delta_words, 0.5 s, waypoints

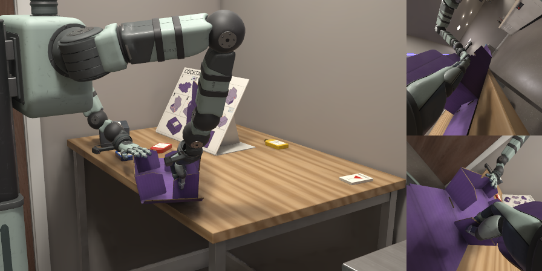R -61 498 1379, 7 99 10, -48 -6 87, 0, tips 12 33 104, 16 43 106, 3 43 104, -11 43 102. L -214 533 1603, 33 82 -47, -42 57 70, 27, tips 47 -87 62, 23 -124 76, 3 -129 86, -15 -125 78. Base. Camera 1307, 0 25 97, 100 -1 0

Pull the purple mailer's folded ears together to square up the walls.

R right 2 down 4 near 1 tipnear 1 open 1t500499500i500502500m500501500r500501499 L left 5 down 17 away 1 tipleft 2 close 3i498506508m501500500r501507509 B500500500
